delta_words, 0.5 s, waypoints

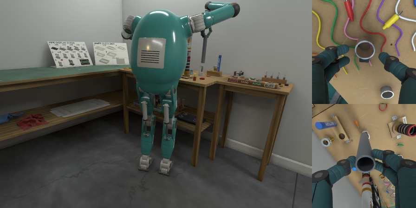R 441 -65 1731, 0 100 0, -88 0 -48, 23, tips 0 -20 145, 12 20 146, -12 21 146. L 3 224 1893, -1 100 1, 91 0 41, 50, tips 0 34 146, 12 -33 147, -12 -33 147. Base. Camera 1074, 1 32 95, 100 -3 0

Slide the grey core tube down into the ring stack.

R left 122 up 55 near 79 ccw 22 close 14t500519492i500485495m500483494 L right 0 open 1t500500500i500500500m500500500
